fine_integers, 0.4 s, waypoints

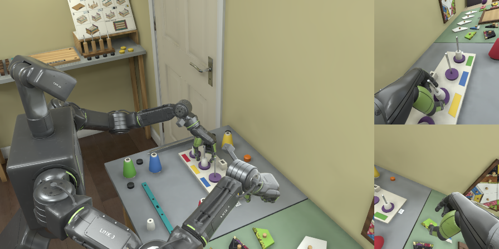R 595 -236 195, -4 31 -95, 99 13 1, 23, tips 15 20 124, 15 73 125, 7 43 74, -10 40 66, -22 39 59. L 560 146 53, -14 -24 -96, -86 50 0, 23, tips 15 -21 124, 15 -73 125, 6 -44 71, -10 -40 63, -22 -40 55. Base. Camera 196 -945 978, 22 81 -55, 96 -28 -3
59454,-23601,19462,-19036,-21800,-3052,2328,1485,1989,12422,1513,7306,12491,665,4327,7391,-991,4004,6575,-2161,3875,5932,55976,14642,5335,14423,-25040,1997,2279,1468,-2056,12413,1510,-7301,12533,604,-4370,7121,-1030,-4005,6339,-2190,-3974,5515,0,0,0

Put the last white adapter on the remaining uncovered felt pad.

59461,-23590,19464,-19040,-21805,-3046,2380,1552,1976,12423,1513,7302,12489,664,4333,7356,-995,3995,6576,-2088,3948,5991,55587,14414,12260,14428,-25054,2024,2301,1481,-1981,12416,1505,-7319,12529,604,-4361,7393,-1026,-3998,6527,-2144,-3956,5925,10,-18,-4
